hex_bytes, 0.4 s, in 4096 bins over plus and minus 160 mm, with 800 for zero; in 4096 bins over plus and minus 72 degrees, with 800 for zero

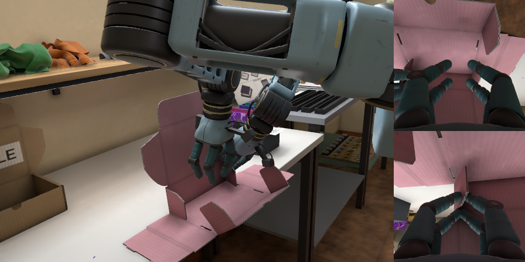R 67 360 861, -42 77 48, -76 -1 -65, 0, tips 18 -2 128, 19 10 132, -19 6 130, -19 -3 130. L 16 314 702, -11 99 9, -61 0 -79, 25, tips 19 21 131, 19 -20 131, -19 -20 131, -19 20 131. Base. Camera 428, -2 30 96, 100 5 0

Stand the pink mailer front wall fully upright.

800800800800800800FFF80080080080080080080080080080080080089D8F07B580B7B67F1C54800800800800800800800800800800800800800800800
